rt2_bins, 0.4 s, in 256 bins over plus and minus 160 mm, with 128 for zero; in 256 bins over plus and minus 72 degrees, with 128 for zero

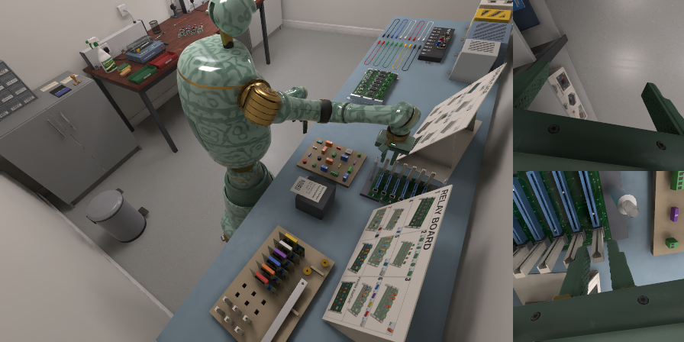R 447 -454 915, 0 0 -100, -52 85 0, 22. L 398 105 706, 0 0 -100, 0 100 0, 110. Base. Camera -166 -869 1697, 16 62 -77, 89 -42 -15

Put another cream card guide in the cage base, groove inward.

0 124 126 162 128 128 131 204 128 128 128 128 128 128 0 128 128 128
